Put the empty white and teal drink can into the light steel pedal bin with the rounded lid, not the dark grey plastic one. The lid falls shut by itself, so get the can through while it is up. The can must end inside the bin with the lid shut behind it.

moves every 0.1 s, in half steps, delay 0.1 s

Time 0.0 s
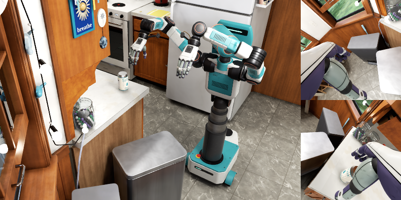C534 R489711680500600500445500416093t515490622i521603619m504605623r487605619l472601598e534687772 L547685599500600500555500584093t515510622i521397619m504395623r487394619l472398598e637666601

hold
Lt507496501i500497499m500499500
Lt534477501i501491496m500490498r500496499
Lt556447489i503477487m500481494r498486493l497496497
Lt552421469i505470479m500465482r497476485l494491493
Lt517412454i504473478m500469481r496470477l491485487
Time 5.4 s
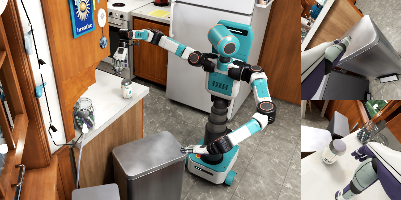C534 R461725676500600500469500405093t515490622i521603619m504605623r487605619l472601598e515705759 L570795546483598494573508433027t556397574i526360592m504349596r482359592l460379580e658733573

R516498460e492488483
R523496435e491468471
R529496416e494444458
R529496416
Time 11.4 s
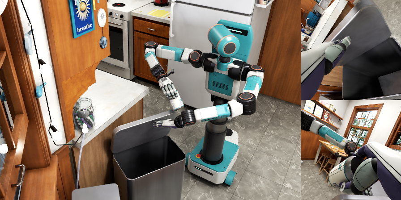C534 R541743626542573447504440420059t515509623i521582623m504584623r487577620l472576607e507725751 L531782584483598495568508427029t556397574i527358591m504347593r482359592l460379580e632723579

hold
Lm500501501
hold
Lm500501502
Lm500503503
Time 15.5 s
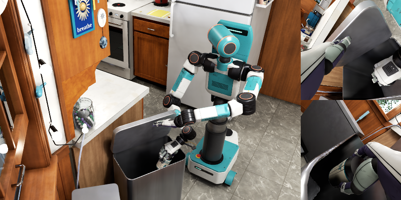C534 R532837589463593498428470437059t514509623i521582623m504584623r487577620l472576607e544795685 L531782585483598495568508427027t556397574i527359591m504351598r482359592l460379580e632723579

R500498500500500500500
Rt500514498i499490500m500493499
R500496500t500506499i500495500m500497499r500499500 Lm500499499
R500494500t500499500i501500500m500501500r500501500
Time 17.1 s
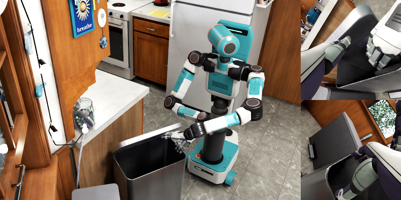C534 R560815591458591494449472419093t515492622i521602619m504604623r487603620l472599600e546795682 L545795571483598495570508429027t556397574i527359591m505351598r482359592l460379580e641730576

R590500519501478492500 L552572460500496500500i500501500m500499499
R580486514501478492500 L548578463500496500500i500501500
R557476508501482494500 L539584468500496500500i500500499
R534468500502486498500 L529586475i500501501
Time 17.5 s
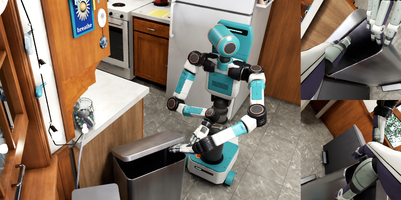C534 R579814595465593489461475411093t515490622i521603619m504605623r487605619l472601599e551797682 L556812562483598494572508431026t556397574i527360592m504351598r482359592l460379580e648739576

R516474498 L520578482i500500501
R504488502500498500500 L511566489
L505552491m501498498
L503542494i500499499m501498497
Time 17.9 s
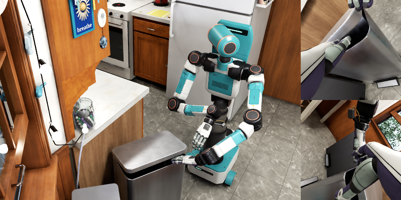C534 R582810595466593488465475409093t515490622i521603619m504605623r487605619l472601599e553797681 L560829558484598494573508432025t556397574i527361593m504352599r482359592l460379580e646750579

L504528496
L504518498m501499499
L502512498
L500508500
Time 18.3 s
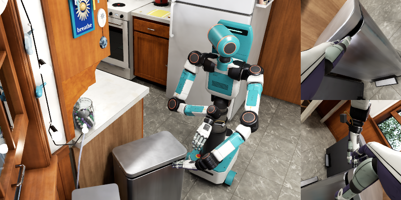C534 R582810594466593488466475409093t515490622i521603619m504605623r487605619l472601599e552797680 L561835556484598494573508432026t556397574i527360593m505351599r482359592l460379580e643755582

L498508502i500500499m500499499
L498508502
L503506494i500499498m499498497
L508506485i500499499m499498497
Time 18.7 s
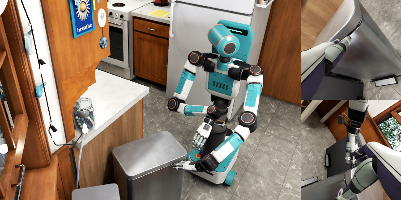C534 R582810594466593488466475409093t515490622i521603619m504605623r487605619l472601599e552797680 L560837556483598494573508432025t556397574i527361593m505352599r482359592l460379580e641756583

L518498466m499496494
L529486447m500498497
L532474442m500501500
L529468449
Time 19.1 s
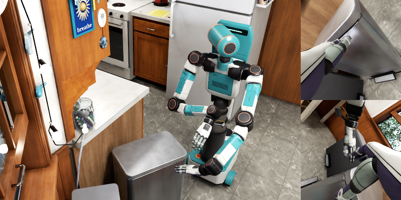C534 R582810595466593488466475409093t515490622i521603619m504605623r487605619l472601599e552797681 L565836547483598494573509432027t556397574i527360592m504348594r482359592l460379580e637757585

L518474466
L507488487m500500501
L502498498m500500501e508498495
R500500500e496498496 Le515498490
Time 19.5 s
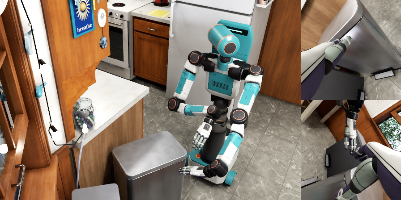C534 R582810595466593488466475409093t515490622i521603619m504605623r487605619l472601599e553797681 L569832541483598494573509432026t556397574i527360592m504350597r482359592l460379580e630756588

Re494496499 Le489500507
R500498500
L498500502
Le508500499
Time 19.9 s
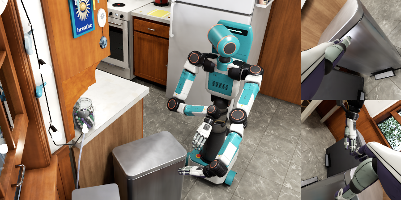C534 R582810595466593488465475409093t515490622i521603619m504605623r487605619l472601599e552796680 L568832541483598494573508432026t556397574i527360592m504350597r482359592l460379580e629756588

L502500500
hold
hold
hold
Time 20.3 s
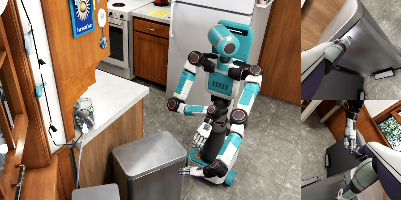C534 R582810594466593488466475409093t515490622i521603619m504605623r487605619l472601599e552796680 L568832541483598494573508432026t556397574i527360592m504350597r482359592l460379580e630756587

hold
hold
hold
hold
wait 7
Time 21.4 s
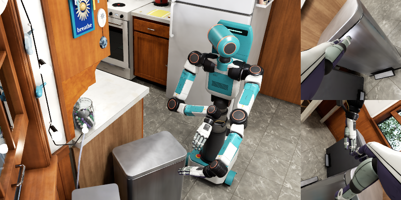C534 R582810594466593488466475409093t515490622i521603619m504605623r487605619l472601599e552797680 L568832541483598494573508432026t556397574i527360592m504350597r482359592l460379580e630756587

hold
hold
hold
R500500500 L500498500
L502498500
hold
R502498500
L500500500
hold
R498500502 L498498502
done
